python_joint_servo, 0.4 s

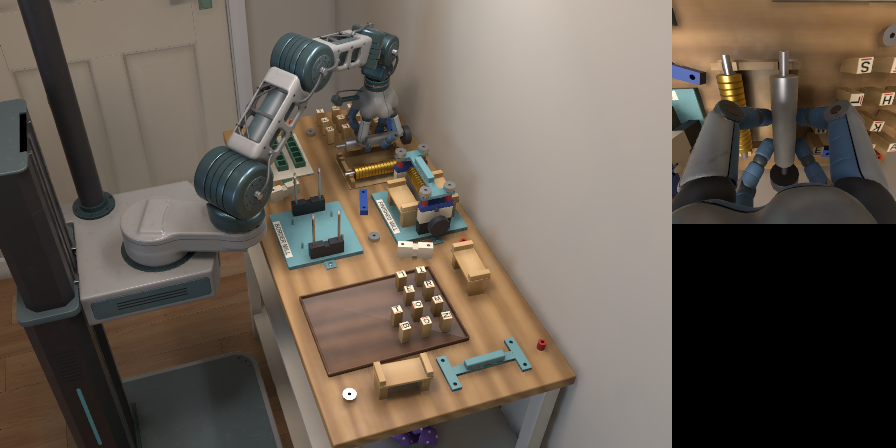R joints 18 -54 46 69 -5 63 -4, 612 246 67, 0 5 -100, 72 69 3, 43, tips 0 -30 155, 31 0 156, 0 31 156, -30 0 156. Torso joints 589. Base. Camera 73 -1135 1141, 23 70 -68, 95 -31 0
arm.servo_j([0.323, -0.936, 0.802, 1.208, -0.088, 1.104, -0.076])
arm.gripper.move(0.043)
arm.move_thumb(0.000, -0.030, 0.155)
arm.move_index(0.031, 0.000, 0.156)
arm.move_middle(0.000, 0.031, 0.156)
arm.move_ring(-0.030, 0.000, 0.156)
torso.move(0.589)
base.move(0.000, 0.000, 0.000)

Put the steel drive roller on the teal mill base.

arm.servo_j([0.435, -1.054, 0.591, 1.319, -0.087, 1.195, 0.152])
arm.gripper.move(0.028)
arm.move_thumb(0.000, -0.012, 0.147)
arm.move_index(0.001, 0.000, 0.139)
arm.move_middle(0.000, 0.001, 0.140)
arm.move_ring(0.000, 0.000, 0.140)
